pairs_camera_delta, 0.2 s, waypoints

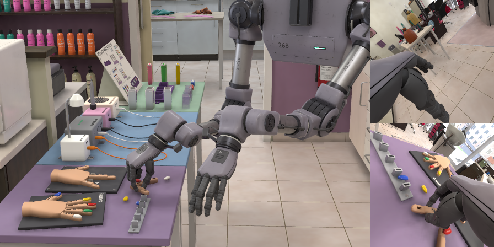R -146 198 1767, -8 94 32, -90 7 -43, 4, tips 14 31 124, 21 58 126, 5 43 69, -11 40 62, -27 38 56. L 53 194 1380, -9 97 21, 48 -14 87, 96, tips 15 12 123, 26 -105 124, 5 -106 125, -16 -106 122, -40 -102 103. Base. Camera 739, -2 -95 -30

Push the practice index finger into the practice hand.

R: position x=-6 y=-22 z=-3 rotation rx=-0.2 ry=-1.8 rz=-1.1 grip=-4 thumb thumb_x=+3 thumb_y=+14 thumb_z=-4 index index_x=-1 index_y=-12 index_z=-4 middle middle_x=+0 middle_y=+0 middle_z=-3 ring ring_x=+0 ring_y=+0 ring_z=-3 little little_x=+0 little_y=+0 little_z=-2 | L: position x=+0 y=+0 z=+0 index index_x=+0 index_y=+0 index_z=+0 middle middle_x=+0 middle_y=+0 middle_z=+0 | base forward=+0 left=+0 turn_left=+0.0
